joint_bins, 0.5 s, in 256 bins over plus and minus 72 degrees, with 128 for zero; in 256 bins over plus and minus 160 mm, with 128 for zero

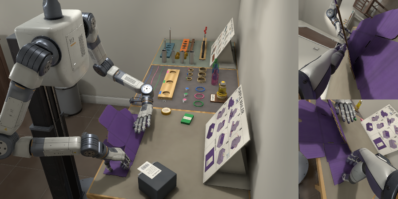R joints -27 26 -8 117 39 -52 -34, 316 -193 837, 1 1 -100, 71 70 1, 39, tips 16 19 124, 21 73 125, 4 73 125, -12 75 122, -27 77 109. L joints -1 28 -25 90 89 -56 -112, 394 94 830, 32 -40 -86, 20 92 -35, 27, tips 49 -106 74, 27 -144 97, 5 -154 102, -18 -145 98, -40 -122 85. Torso joints 860. Base. Camera 675 -1061 1765, -19 83 -53, 98 20 -3

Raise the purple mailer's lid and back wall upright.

128 128 128 128 128 128 128 65 128 127 128 128 128 128 128 129 128 128 128 128 128 128 128 136 130 128 135 126 124 143 76 128 128 128 128 128 128 128 128 128 128 128 128 128 128 128 128 128 128 128
